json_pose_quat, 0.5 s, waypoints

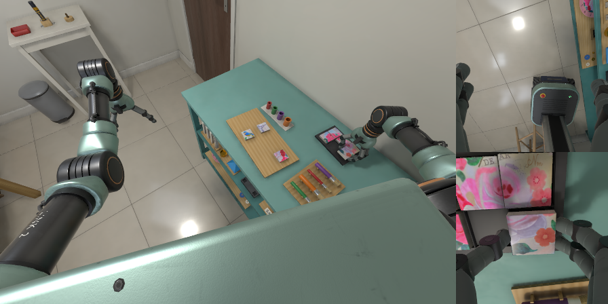R 365 -634 40, 0 0 -100, -97 -24 0, 46, tips 0 -31 145, 12 32 147, -12 32 147. L 656 236 161, 0 0 -100, 0 -100 0, 126, tips 0 75 145, 12 -74 147, -12 -74 147. Base. Camera 118 -19 727, 48 -12 -87, -25 -97 0
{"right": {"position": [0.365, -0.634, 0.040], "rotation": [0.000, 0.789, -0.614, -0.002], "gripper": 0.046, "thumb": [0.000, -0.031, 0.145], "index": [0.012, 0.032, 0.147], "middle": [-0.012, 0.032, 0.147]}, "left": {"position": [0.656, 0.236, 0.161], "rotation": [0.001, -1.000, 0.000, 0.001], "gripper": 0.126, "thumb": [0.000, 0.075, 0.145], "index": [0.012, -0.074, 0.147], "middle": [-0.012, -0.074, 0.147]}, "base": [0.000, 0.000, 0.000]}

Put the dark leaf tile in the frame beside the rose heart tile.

{"right": {"position": [0.363, -0.633, 0.036], "rotation": [-0.001, 0.786, -0.618, 0.000], "gripper": 0.031, "thumb": [0.000, -0.023, 0.143], "index": [0.012, 0.025, 0.145], "middle": [-0.012, 0.025, 0.145]}, "left": {"position": [0.656, 0.237, 0.161], "rotation": [0.000, -1.000, 0.000, 0.001]}}
